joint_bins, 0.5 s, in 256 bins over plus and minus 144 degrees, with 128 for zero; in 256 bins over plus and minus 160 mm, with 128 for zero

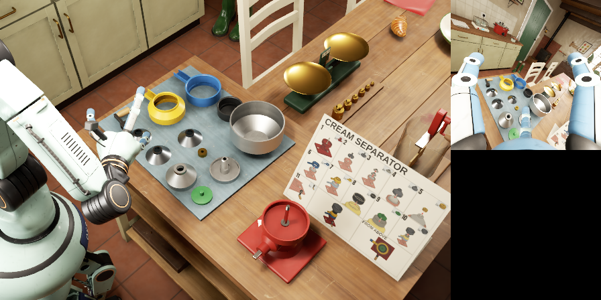R joints 52 -1 134 67 110 -51, 282 -13 469, 37 93 -7, 93 -37 -3, 142, tips 0 -82 147, 71 41 147, -71 41 147. Torso joints 302. Base. Camera 233 -811 1303, 21 58 -78, 94 -35 0

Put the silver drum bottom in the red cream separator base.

128 128 128 128 128 128 255 128 128 128 128 128 128 128 128 128 128 153 130 143
